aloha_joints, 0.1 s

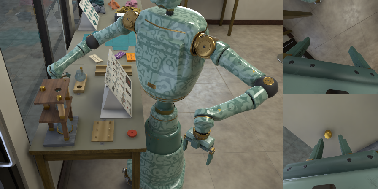R joints 31 54 -39 65 88 -86 6, 422 -507 55, 0 1 -100, -33 94 0, 42. L joints 26 80 -46 115 97 -87 58, 330 420 170, 0 0 -100, 0 100 0, 110. Torso joints 448. Base. Camera 1099 753 1051, -62 -53 -58, -67 74 3
[0.457, 1.403, -0.811, 2.001, 1.698, -1.525, 1.020, 1.00, 0.536, 0.939, -0.686, 1.138, 1.538, -1.501, 0.099, 0.38, 0.448, 0.000, 0.000, 0.000]

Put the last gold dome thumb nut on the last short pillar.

[0.457, 1.403, -0.811, 2.001, 1.699, -1.526, 1.021, 1.00, 0.545, 0.911, -0.684, 1.064, 1.521, -1.471, 0.030, 0.38, 0.448, 0.000, 0.000, 0.000]
